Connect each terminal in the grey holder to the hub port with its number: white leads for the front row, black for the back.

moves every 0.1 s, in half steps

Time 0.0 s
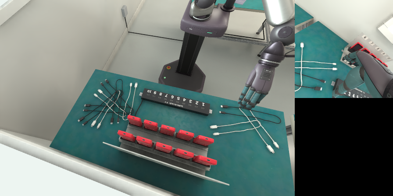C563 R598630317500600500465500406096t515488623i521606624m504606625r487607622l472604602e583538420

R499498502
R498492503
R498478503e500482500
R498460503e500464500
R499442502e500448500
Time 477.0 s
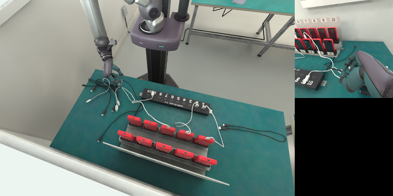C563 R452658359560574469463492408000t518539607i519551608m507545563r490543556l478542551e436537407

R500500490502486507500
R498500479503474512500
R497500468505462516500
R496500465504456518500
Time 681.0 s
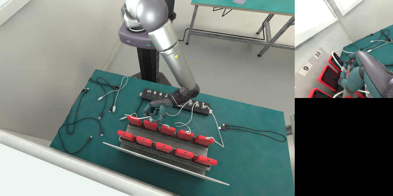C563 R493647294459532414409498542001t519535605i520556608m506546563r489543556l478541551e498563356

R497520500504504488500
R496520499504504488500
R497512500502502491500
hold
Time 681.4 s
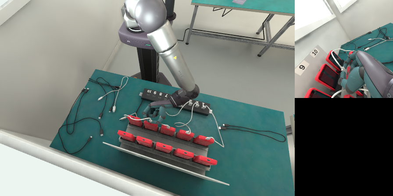C563 R493650293460535416410502544001t519535605i520556608m506546563r489543556l478541551e496563356

hold
hold
R498502503503500500500t501511495i501488493
R496504505506500499500t501516491i502484489
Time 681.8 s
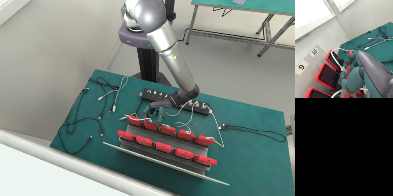C563 R493650293460536416410503544001t519535605i520556608m506546563r489543556l478541551e496563356

R496506505t502517491i503483489
R498504503506500499500t502518491i503483489
R498504503
R499504502
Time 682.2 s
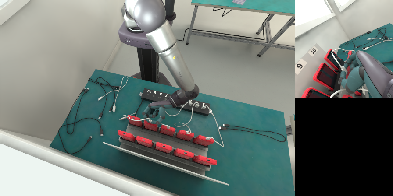C563 R492651294460538417410502544000t519536605i519556608m506546563r489543556l478541551e496563356

hold
R499506502
hold
hold
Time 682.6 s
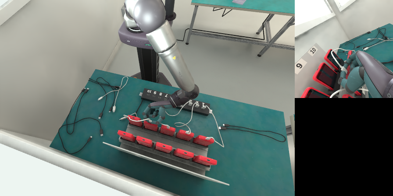C563 R492651294460539417410502544000t520536605i519556608m506546563r489543556l478541551e496563355

hold
hold
hold
R499500504
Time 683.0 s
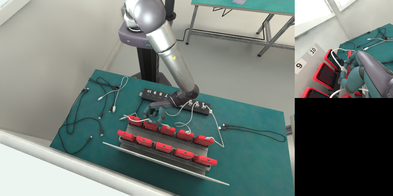C563 R492651294460539417410502544000t520536605i519556608m506546563r489543556l478541551e496563355

R499496504
R499494504
R498494503e495502496
hold
